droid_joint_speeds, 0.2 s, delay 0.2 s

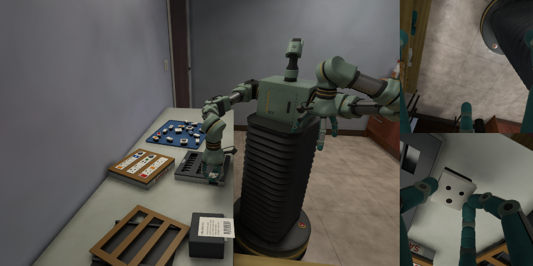R joints 86 -1 -78 48 -141 120 155, 612 4 94, -2 -1 -100, 85 52 -3, 28, tips 0 -47 147, 6 7 145, -6 7 145. L joints 117 58 -81 121 -114 139 -74, 356 280 295, 0 0 -100, 0 -100 0, 142, tips 0 82 147, 71 -41 147, -71 -41 147. Torso joints 324. Base. Camera 1165 514 658, -62 -66 -43, -72 69 -1

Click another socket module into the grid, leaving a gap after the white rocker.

[0.00, 0.07, 0.01, 0.15, -0.01, 0.02, 0.06, 0.91, 0.000, 0.000, 0.000, 0.000, 0.000, 0.000, 0.000, 0.000, 0.000, 0.01, -0.02, 0.04, 0.05, 0.03, 0.02, 0.07, 0.00, 0.000, 0.000, 0.000, 0.000, 0.000, 0.000, 0.000, 0.000, 0.000, 0.000, -0.148, -0.108, 0.01]
